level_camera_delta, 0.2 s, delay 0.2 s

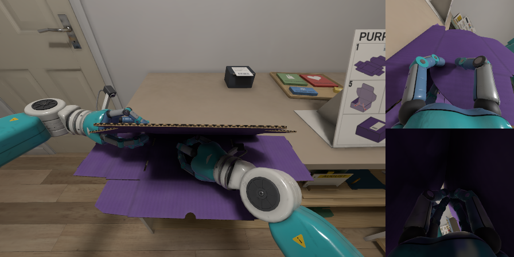R -23 278 238, -65 34 68, -45 55 -70, 8, tips 0 -12 124, 9 0 122, 0 9 124, -10 0 123. L -113 223 240, 99 15 -8, 16 -98 10, 24, tips 0 22 120, 22 0 120, 0 -16 119, -15 0 119. Base. Head 0 41. Camera 306, 0 66 75, 100 0 0

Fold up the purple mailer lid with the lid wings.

R498507500500499502497t500503500i509500503m500500500r500500500 L502481527467495493528t500511503i519500504m500482505r482500505 B500500500
